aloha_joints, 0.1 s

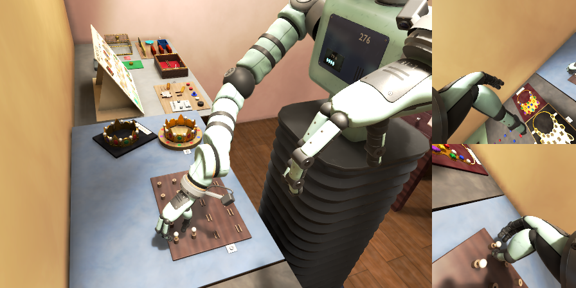R joints 56 -2 -61 53 36 -70 78, 521 100 45, 0 0 -100, 98 19 0, 25, tips 13 21 105, 20 58 106, 6 59 105. L joints 85 104 -60 115 119 -85 60, 420 374 462, 0 0 -100, -100 0 0, 81, tips 13 10 103, 18 -89 104, 3 -90 105. Torso joints 387. Base. Camera 615 533 651, -31 -73 -61, -94 34 6
[1.490, 1.821, -1.054, 2.002, 2.083, -1.491, 1.051, 1.00, 0.013, 0.010, 0.103, 0.018, -0.089, 0.104, 0.003, -0.090, 0.105, 0.977, -0.030, -1.058, 0.921, 0.622, -1.218, 1.366, 0.31, 0.013, 0.021, 0.105, 0.020, 0.058, 0.106, 0.006, 0.059, 0.105, 0.387, 0.000, 0.000, 0.000]

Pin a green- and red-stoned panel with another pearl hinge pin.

[1.491, 1.820, -1.054, 2.002, 2.083, -1.493, 1.051, 1.00, 0.013, 0.010, 0.103, 0.018, -0.089, 0.104, 0.003, -0.090, 0.105, 0.997, -0.032, -1.111, 0.878, 0.641, -1.163, 1.368, 0.18, 0.013, 0.027, 0.105, 0.020, 0.052, 0.106, 0.006, 0.054, 0.105, 0.387, 0.000, 0.000, 0.000]
